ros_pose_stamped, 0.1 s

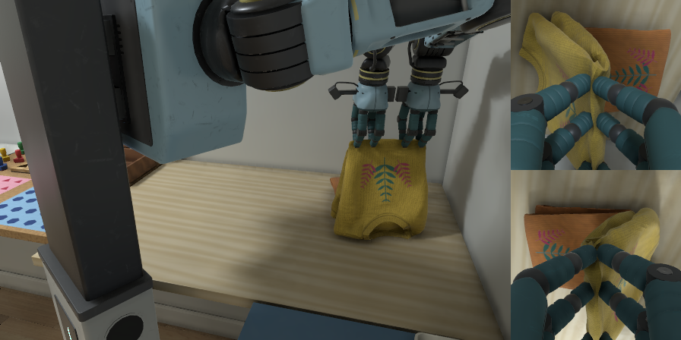R 566 -186 203, 9 10 -99, -69 -71 -13, 0, tips 18 -6 131, 19 9 132, -19 8 133, -19 -8 131. L 489 -110 204, 9 10 -99, 69 71 14, 0, tips 18 4 130, 19 -10 132, -19 -9 132, -19 7 131. Base. Camera -238 -551 465, 61 69 -38, 74 -67 -2
right_pose: {position: {x: 0.5661, y: -0.1856, z: 0.2034}, orientation: {x: -0.925, y: 0.375, z: -0.023, w: 0.063}}
right_gripper: {position: 0.0000}
right_thumb: {thumb_x: 0.0181, thumb_y: -0.0061, thumb_z: 0.1314}
right_index: {index_x: 0.0186, index_y: 0.0086, index_z: 0.1321}
right_middle: {middle_x: -0.0186, middle_y: 0.0083, middle_z: 0.1326}
right_ring: {ring_x: -0.0186, ring_y: -0.0084, ring_z: 0.1309}
left_pose: {position: {x: 0.4891, y: -0.1099, z: 0.2040}, orientation: {x: 0.374, y: 0.925, z: 0.065, w: 0.025}}
left_gripper: {position: 0.0000}
left_thumb: {thumb_x: 0.0176, thumb_y: 0.0038, thumb_z: 0.1299}
left_index: {index_x: 0.0186, index_y: -0.0103, index_z: 0.1325}
left_middle: {middle_x: -0.0186, middle_y: -0.0088, middle_z: 0.1316}
left_ring: {ring_x: -0.0186, ring_y: 0.0072, ring_z: 0.1308}
base: {forward: 0.0000, left: 0.0000, turn_left: 0.000}

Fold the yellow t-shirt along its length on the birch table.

right_pose: {position: {x: 0.5772, y: -0.1735, z: 0.2000}, orientation: {x: -0.924, y: 0.374, z: -0.029, w: 0.070}}
right_thumb: {thumb_x: 0.0184, thumb_y: 0.0251, thumb_z: 0.1090}
right_index: {index_x: 0.0186, index_y: -0.0356, index_z: 0.0946}
right_middle: {middle_x: -0.0186, middle_y: -0.0357, middle_z: 0.0945}
right_ring: {ring_x: -0.0186, ring_y: 0.0316, ring_z: 0.0979}
left_pose: {position: {x: 0.4999, y: -0.0977, z: 0.2002}, orientation: {x: 0.374, y: 0.924, z: 0.071, w: 0.030}}
left_thumb: {thumb_x: 0.0184, thumb_y: -0.0244, thumb_z: 0.1097}
left_index: {index_x: 0.0186, index_y: 0.0347, index_z: 0.0950}
left_middle: {middle_x: -0.0186, middle_y: 0.0335, middle_z: 0.0964}
left_ring: {ring_x: -0.0186, ring_y: -0.0331, ring_z: 0.0971}
